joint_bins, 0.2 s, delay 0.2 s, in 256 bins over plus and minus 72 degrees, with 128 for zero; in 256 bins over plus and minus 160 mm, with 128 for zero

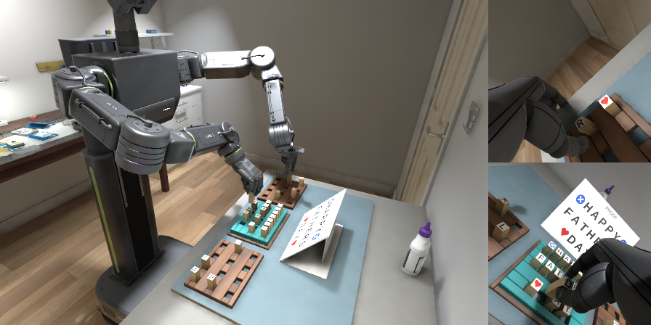R joints 79 19 -104 109 36 -80 99, 475 18 108, 0 0 -100, 100 4 0, 4, tips 13 28 103, 14 51 104, 5 38 53, -9 34 48, -18 34 44. L joints 100 27 -138 91 79 -78 154, 516 267 75, 0 -1 -100, -5 -100 1, 23, tips 12 -15 104, 13 -64 105, 5 -37 62, -8 -34 55, -18 -33 50. Torso joints 684. Base. Camera 791 -657 588, -41 79 -45, 89 46 1

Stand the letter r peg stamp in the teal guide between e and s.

128 128 128 128 128 128 128 0 128 128 128 128 128 128 128 128 128 128 128 128 128 128 128 128 128 128 128 128 128 128 72 128 128 128 128 128 128 128 128 128 128 128 128 128 128 128 128 128 128 128
